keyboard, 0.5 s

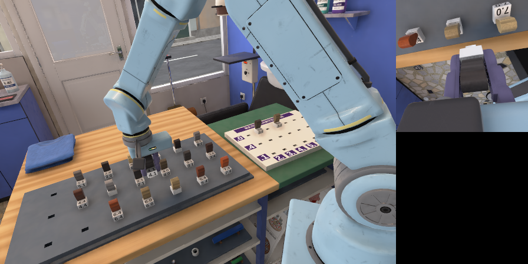R -173 359 476, -1 100 0, 90 1 43, 25. Base. Camera 495, -5 48 88, 99 10 0

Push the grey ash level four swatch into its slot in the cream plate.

> d131 w62 e1 x25
